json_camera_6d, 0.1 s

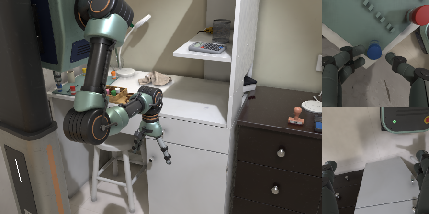R -34 177 1259, 2 90 43, -82 -23 52, 126, tips 0 -75 146, 12 74 147, -12 74 147. L -553 -142 1822, 2 91 42, 34 39 -85, 33, tips 0 26 146, 12 -25 146, -12 -25 147. Base. Camera 1462, -2 -90 -43
{"right": {"position": [-0.034, 0.177, 1.259], "rotation": [-0.567, 0.363, -0.739, -0.824, -0.228, 0.520], "gripper": 0.126, "thumb": [0.000, -0.075, 0.146], "index": [0.012, 0.074, 0.147], "middle": [-0.012, 0.074, 0.147]}, "left": {"position": [-0.553, -0.142, 1.822], "rotation": [0.939, -0.163, 0.304, 0.344, 0.393, -0.853], "gripper": 0.033, "thumb": [0.000, 0.026, 0.146], "index": [0.012, -0.025, 0.146], "middle": [-0.012, -0.025, 0.147]}, "base": [0.000, 0.000, 0.000]}

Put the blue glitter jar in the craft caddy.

{"right": {"position": [-0.034, 0.177, 1.259], "rotation": [-0.567, 0.363, -0.740, -0.824, -0.228, 0.519], "gripper": 0.126, "thumb": [0.000, -0.075, 0.146], "index": [0.012, 0.074, 0.147], "middle": [-0.012, 0.074, 0.147]}, "left": {"position": [-0.551, -0.132, 1.827], "rotation": [0.939, -0.163, 0.303, 0.344, 0.394, -0.853], "gripper": 0.023, "thumb": [0.000, 0.021, 0.146], "index": [0.012, -0.021, 0.146], "middle": [-0.012, -0.018, 0.147]}, "base": [0.000, 0.000, 0.000]}
